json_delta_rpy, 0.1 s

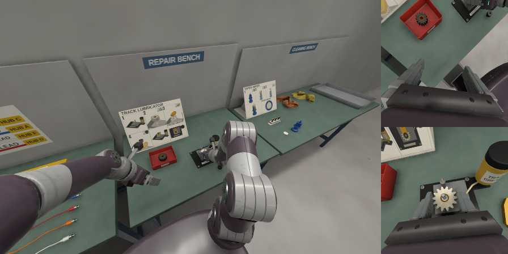R 452 -325 48, 74 1 -67, 2 -100 0, 55. L 327 26 225, 19 -34 -92, -80 -59 6, 94. Base. Camera 17 -35 735, 68 -30 -67, -40 -92 0

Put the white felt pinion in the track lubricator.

{"right": {"grip": 0.81}}
